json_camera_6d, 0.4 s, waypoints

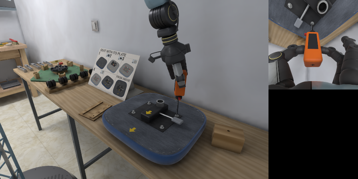R 201 -31 702, 34 86 39, 14 -46 88, 35, tips 0 -32 157, 30 95 176, 0 26 159, -30 96 176. Base. Camera 1288, -2 -91 -43
{"arm": {"position": [0.201, -0.031, 0.702], "rotation": [-0.930, 0.247, 0.271, 0.135, -0.456, 0.880], "gripper": 0.035, "thumb": [0.000, -0.032, 0.157], "index": [0.030, 0.095, 0.176], "middle": [0.000, 0.026, 0.159], "ring": [-0.030, 0.096, 0.176]}, "base": [0.000, 0.000, 0.000]}

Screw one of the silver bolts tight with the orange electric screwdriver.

{"arm": {"position": [0.201, -0.024, 0.705], "rotation": [-0.931, 0.244, 0.271, 0.136, -0.457, 0.879], "gripper": 0.020, "thumb": [0.000, -0.014, 0.149], "index": [0.030, 0.095, 0.176], "middle": [0.000, -0.005, 0.143], "ring": [-0.030, 0.096, 0.176]}, "base": [0.000, 0.000, 0.000]}
